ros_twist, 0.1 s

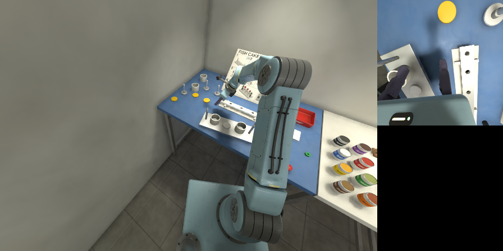R 679 68 106, 17 36 -92, 90 -43 -1, 67. Camera 14 194 637, 61 8 -79, 13 -99 0

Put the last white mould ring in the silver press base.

twist: {linear: {x: 0.191, y: 0.141, z: -0.012}, angular: {x: 0.36, y: -0.24, z: -0.71}}
gripper: {position: 0.067}
